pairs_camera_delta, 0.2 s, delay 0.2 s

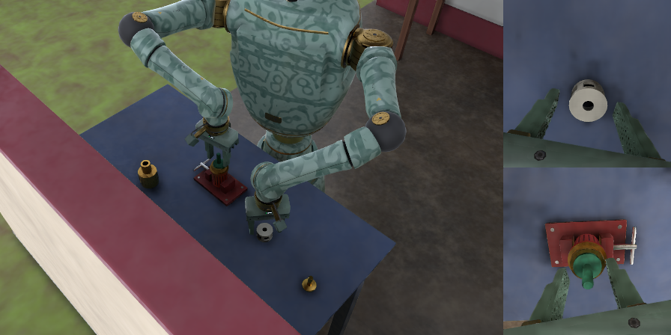R -95 -27 1322, -1 65 76, -83 -42 35, 45. L 38 167 1267, -2 66 75, -99 6 -9, 66. Base. Camera 1099, 1 -66 -75

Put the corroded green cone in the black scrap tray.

R: position x=+0 y=+4 z=+5 rotation rx=+0.1 ry=+0.0 rz=+0.0 grip=-38 | L: position x=+38 y=+6 z=-71 rotation rx=-0.1 ry=-1.5 rz=-1.6 grip=-3 | base forward=+0 left=+0 turn_left=+0.0
